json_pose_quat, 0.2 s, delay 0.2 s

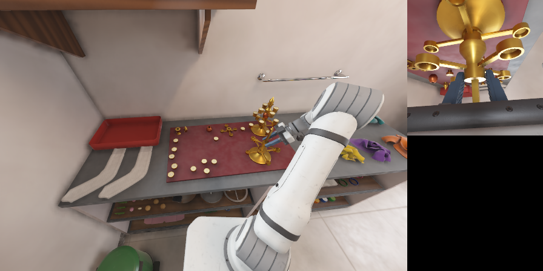R 524 -183 136, -1 71 -71, -100 -2 0, 34. Base. Camera 5 152 691, 71 2 -70, 3 -100 0
{"arm": {"position": [0.524, -0.183, 0.136], "rotation": [0.269, -0.658, 0.648, 0.274], "gripper": 0.034}, "base": [0.000, 0.000, 0.000]}

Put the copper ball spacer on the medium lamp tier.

{"arm": {"position": [0.524, -0.187, 0.140], "rotation": [0.268, -0.658, 0.648, 0.275], "gripper": 0.045}}
